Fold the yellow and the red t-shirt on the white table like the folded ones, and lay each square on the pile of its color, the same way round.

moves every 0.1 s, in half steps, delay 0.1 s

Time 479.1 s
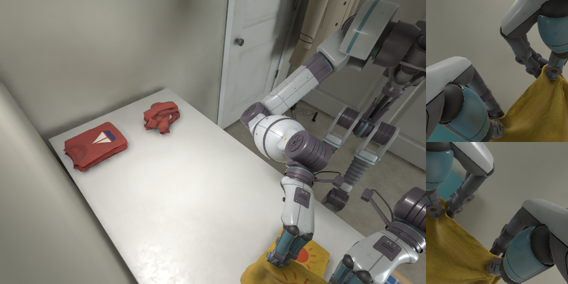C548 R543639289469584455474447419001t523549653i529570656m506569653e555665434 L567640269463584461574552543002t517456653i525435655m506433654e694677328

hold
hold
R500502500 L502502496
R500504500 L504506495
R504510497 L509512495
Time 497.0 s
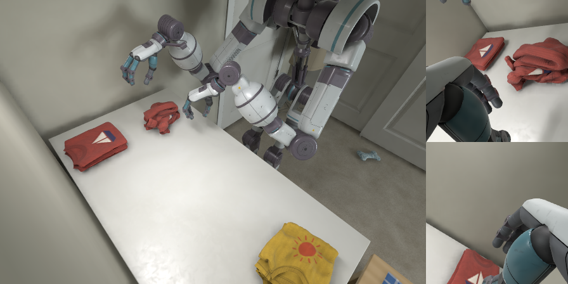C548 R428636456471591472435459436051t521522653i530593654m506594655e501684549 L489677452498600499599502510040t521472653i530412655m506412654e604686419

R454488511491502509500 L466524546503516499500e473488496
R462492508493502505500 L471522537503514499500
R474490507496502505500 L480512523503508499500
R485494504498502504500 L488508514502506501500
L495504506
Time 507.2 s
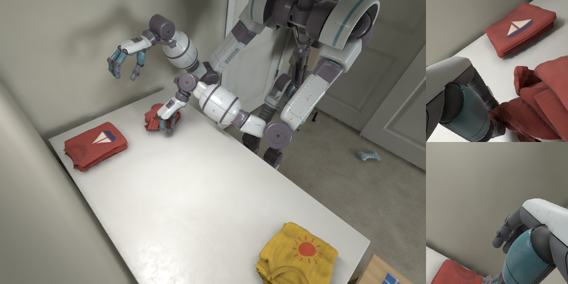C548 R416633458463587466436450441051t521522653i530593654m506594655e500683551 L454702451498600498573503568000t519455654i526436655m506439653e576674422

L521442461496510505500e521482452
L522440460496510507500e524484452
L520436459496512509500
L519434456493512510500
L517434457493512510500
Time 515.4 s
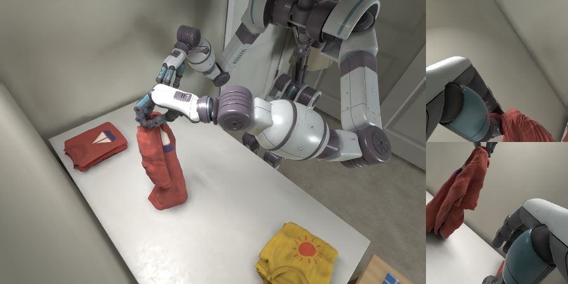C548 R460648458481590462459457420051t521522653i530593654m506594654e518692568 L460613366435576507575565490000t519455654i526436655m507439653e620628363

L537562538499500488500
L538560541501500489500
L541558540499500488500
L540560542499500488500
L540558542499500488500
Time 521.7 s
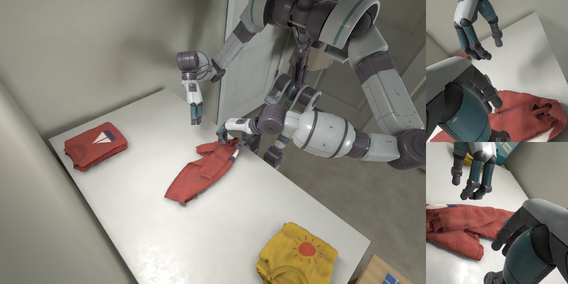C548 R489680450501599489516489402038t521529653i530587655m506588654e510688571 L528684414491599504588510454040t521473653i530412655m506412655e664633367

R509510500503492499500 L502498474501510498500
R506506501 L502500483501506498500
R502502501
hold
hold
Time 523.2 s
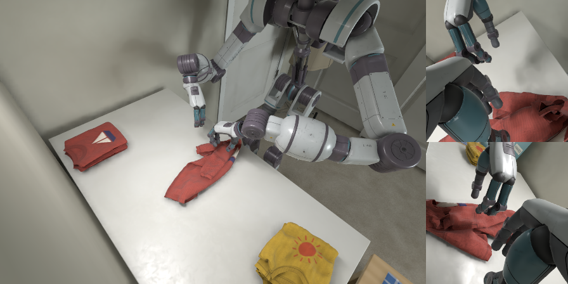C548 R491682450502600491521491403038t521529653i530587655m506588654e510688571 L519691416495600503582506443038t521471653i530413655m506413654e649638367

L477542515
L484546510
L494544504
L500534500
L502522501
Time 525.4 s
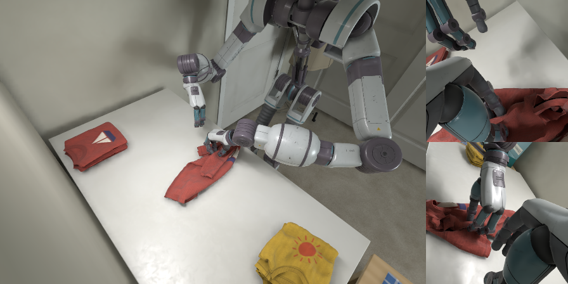C548 R491682450502600491521491403038t521529653i530587655m506588654e510688571 L514706420496600503582505442011t521461653i530431655m506428655e643647371

Lt500495500i500505500m500505500
Lt500495500i500505499m500506500
Lt500495500m500506500
Lt500494500m500506500
Lt500493498i499506498m500503498
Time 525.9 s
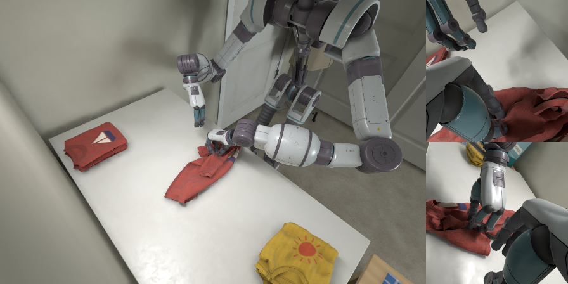C548 R491682450502600491521491403038t521529653i530587655m506588654e510688571 L514706420496600503582505442001t521457654i530436655m506435655e643647371

Lt501482494i499513495m500506496
Lt503473490i498519492m501509495
Lt503470489i498521491
Lm501508496
hold
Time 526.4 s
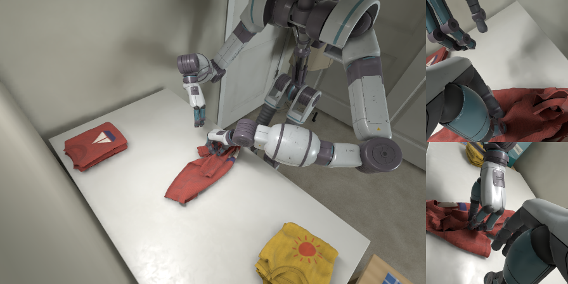C548 R491682450502600491521491403038t521529653i530587655m506588654e510688571 L514706420496600503582505442000t522454654i530436655m506439654e643647371

hold
Lt502472489i495519492
hold
Li497520491
hold
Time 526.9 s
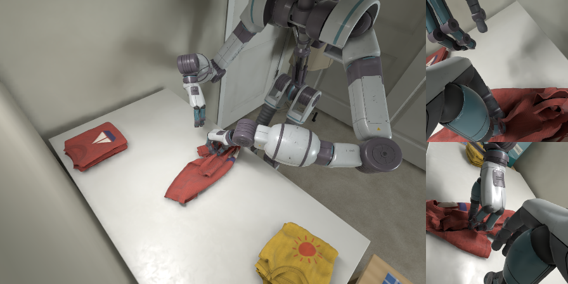C548 R491682450502600491521491403038t521529653i530587655m506588654e510688571 L514706420496600503582505442000t520454654i526436655m506440654e643647371

hold
hold
L500492500
L503484499
L504474495
L507468495
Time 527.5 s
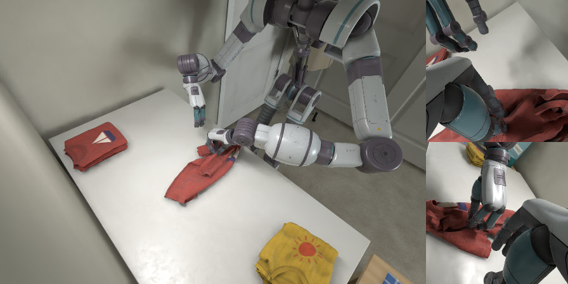C548 R491682450502600491521491403038t521529653i530587655m506588654e510688571 L514704419496600503582505442000t522454654i531436655m506440654e644646371

L508464493502496501500
L512466490504492502500
L512468488503490504500
L514468489501488503500
L512474490501490503500
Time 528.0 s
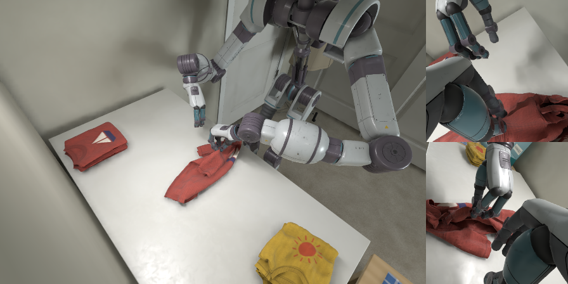C548 R491682450502600491521491403038t521529653i530587655m506588654e510688571 L516696417495600504584507446000t522454654i531436655m506440654e648642369

L508482493501494503500
L504492495
hold
hold
hold
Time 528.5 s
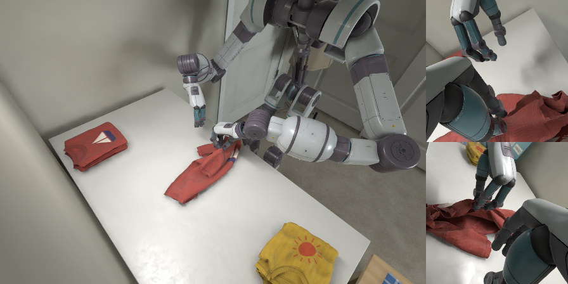C548 R491682450502600491521491403038t521529653i530587655m506588654e510688571 L518691416492600504587509451000t522454654i531436655m506440654e652640368

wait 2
L505494498500496500500
L510488494502494501500
L520476487501490503500e530478493
L531468482501484503500
L540462477501478503500
L544460475503476504500
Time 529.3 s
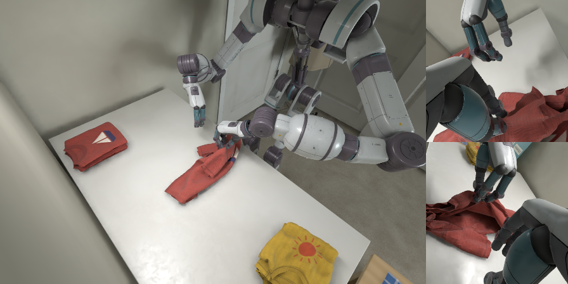C548 R491682450502600491521491403038t521529653i530587655m506588654e510688571 L522686413491599504590510458000t522454654i531436655m506440654e658636367

L546466474503476504500
L546476474501476503500
L546488474501476503500
L546496474501476503500
L548500475501476503500
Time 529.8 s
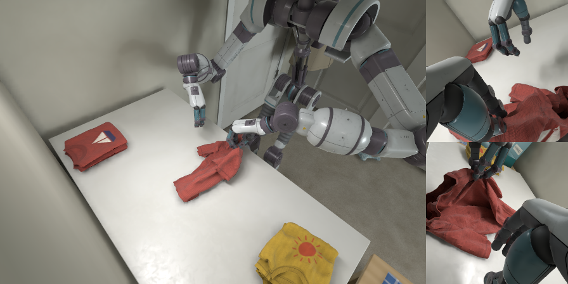C548 R491682450502600491521491403038t521529653i530587655m506588654e510688571 L534679406487599503597514480000t522454654i531436655m506440654e676627368

L551502474499476502500
L551502474499476502500
L550502476501476503500
L550502476501476503500
L553504475500476500500
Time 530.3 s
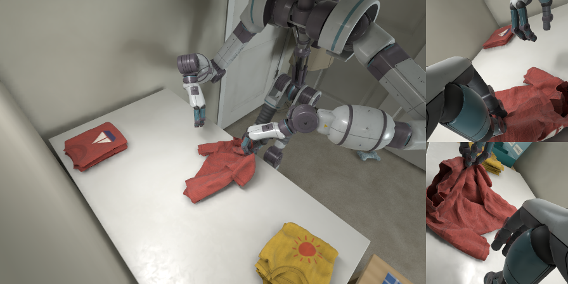C548 R491682450502600491521491403038t521529653i530587655m506588654e510688571 L548679399484599500599516502000t521454654i531436655m506440654e693617372

L549504477500478500500
L541504480499482502500
L529504486499486502500
L517502493500492500500
L506502496
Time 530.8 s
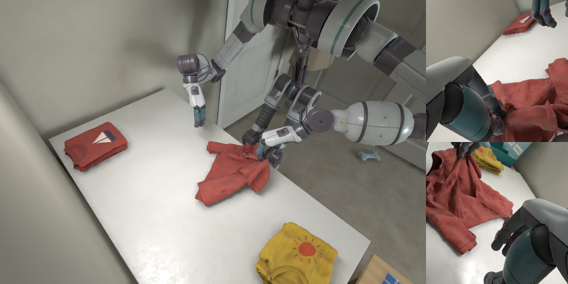C548 R491682450502600491521491403038t521529653i530587655m506588654e510688571 L559680393483598497597518519000t521454654i531436655m506440654e704605376

L502500496498498499500
hold
hold
hold
hold
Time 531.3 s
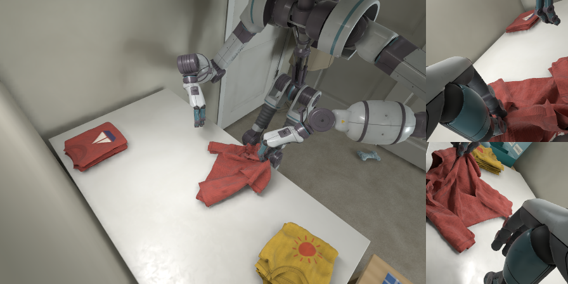C548 R491682450502600491521491403038t521529653i530587655m506588654e510688571 L560680392483598496596517522000t521454654i531436655m506440654e704604376

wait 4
R501500498
R505500494
R509500487502498501500
R517502475
R525502463502498501500 L500500500
R535504452
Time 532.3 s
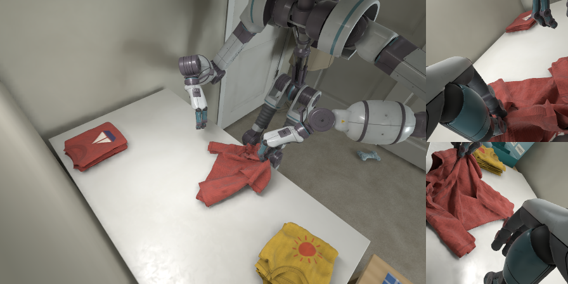C548 R494683446502600492522492403038t521529653i530587655m506588654e510688568 L560680393483598496596517522000t521454654i531436655m506440654e704604376

R538504445503498499500
R539508443504498500500e509508440
R541510444504498502500e515508443 L500500500
R541510444502498501500
R540510446502498501500
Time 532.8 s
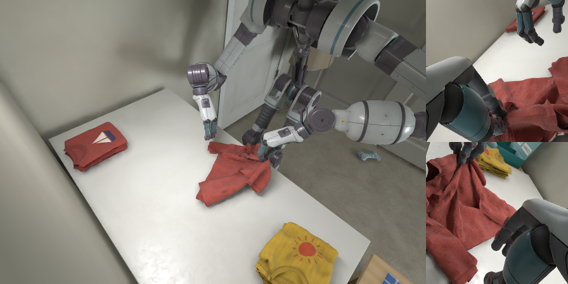C548 R504685431501600495524495403038t521529653i530587655m506588654e511690553 L560680393483598496596517522000t521454654i531436655m506440654e704604376

R540514446502498501500
R540516446502498501500
R543522445502500501500
R543526443502500501500
R541534449502500501500e499494470 L500500500502500501500
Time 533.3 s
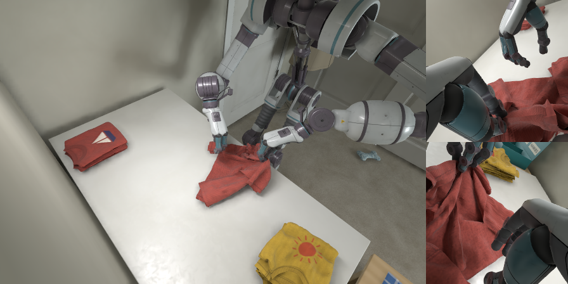C548 R515689417501600498525498403038t521529653i530587655m506588654e515691540 L560680393483598496596517522000t521454654i531436655m506440654e704604376

R533540456502500501500e488492483
R522548469e502500492
R517554479500500500500
R510554489
R504548495
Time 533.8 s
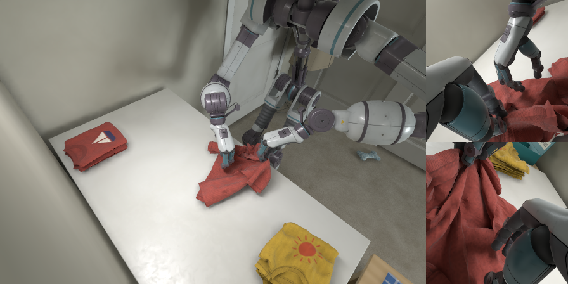C548 R522702407500600501525501403038t521529653i530587655m506588654e516691535 L560680393483598496596518522000t521454654i531436655m506440654e704604376

R500534500
R499522502
hold
hold
hold
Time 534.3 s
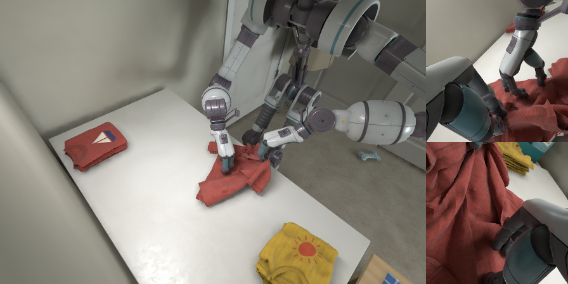C548 R523708407500600500525500403038t521529653i530587655m506588654e518692537 L560680393483598496596518522000t521454654i531436655m506440654e704604376

hold
Rm500499500
hold
Rt500500501m500499501 Lt503475490i498519492
Ri500500499 L501498498t502481493i498515494m500504498
L504494495t501485495i499512495m500503498
L508490493t501487496i499511496m500502499
L511488492t501489497i499509497
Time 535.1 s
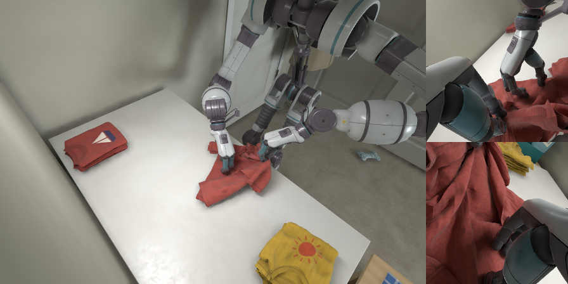C548 R523708407500600500525500403038t521529654i530587654m506587655e518692537 L561679392483598496596518522000t521454654i531436655m506439654e704603376

Rm500501500 L511486492t501491497i499509497m500502499
Ri500500501 L511486492t501491497i499508497
R498504499 L512486490t501492498i499507498m500501500
Rt501499500 L512486490
L512486490t501492498i500505498
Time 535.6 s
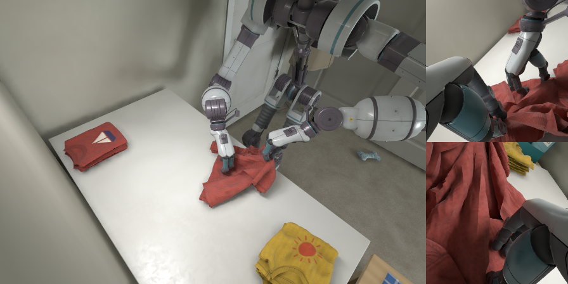C548 R523708407500600500525500403038t521529654i530587655m506587655e518692537 L564675390483598496596518522000t521455654i530437655m506439654e707596377

Rt500499499 L511486492
L508490493
L504494495
hold
L501498498t501494498i499506498
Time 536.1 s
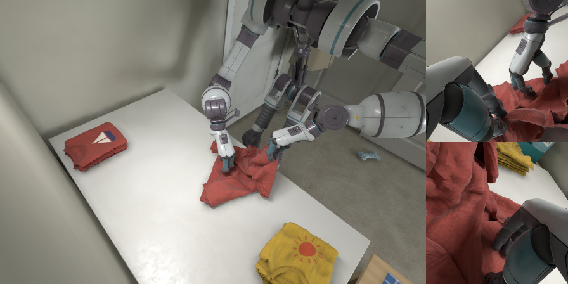C548 R523708407500600500526499403038t521528653i530587655m506587655e518692537 L566673388483598496596518522000t521454654i531436655m506438655e709590378

hold
Rt500501501
Rm501501500
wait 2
Ri501501500m500501500
L498498499t501488497i499509497m500503499
Rm499500500 L497494496t502479493i499515494m500505497
Ri500501500 L495486493499500502500t504471489i498520491m501508495
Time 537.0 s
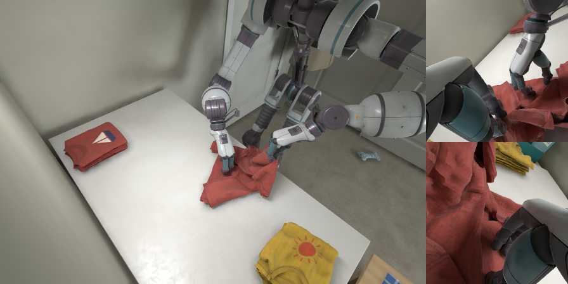C548 R522708407500600500525500403038t521529654i530587655m507588654e518692537 L566672388483598496596518522000t521455654i530437655m506439654e709590378

Rt500500499 L490476488497498505500
L488470488497498505500m501507496
L489468486499498506500i495518492
Rt500499500i499501500 L489468486499498506500
L487468485499498506500
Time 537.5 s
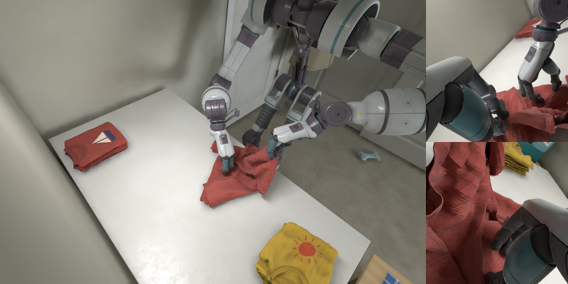C548 R522708407500600500525500403038t522529653i530587654m506588654e518692537 L564666385479598495595522523000t521454653i532438655m506440654e710587378

L487468485498500508500i500520491
L487468485498500508500
Rt500504500i500498500m500499500 L487470485499498506500
Rt500506500i500497500m500498500 L487470485499498506500i495518492
L490474488497498505500
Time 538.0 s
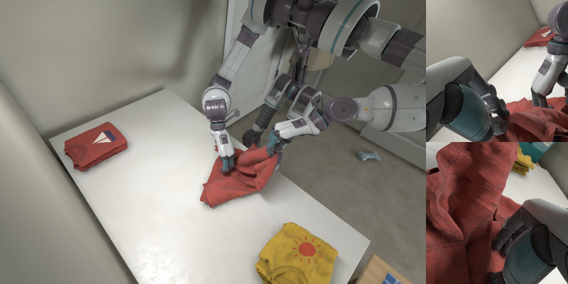C548 R523708407500600500526500403038t521529653i529587654m506587654e518692537 L561658382473596493593528523000t523453654i535438655m506440654e710585378

Ri500497500m500498500 L493482492
Rm500498500 L495490496499500502500i502521491
hold
Rt500499500
Rm500499500
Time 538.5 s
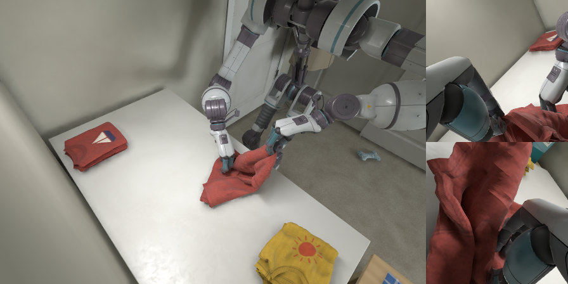C548 R522708407500600500525500403030t522534653i529584654m506584654e518692537 L559652379470595492592531524000t521453653i526436655m506440654e710584378

hold
hold
hold
Rt500499500
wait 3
R499504502
hold
hold
R498492504
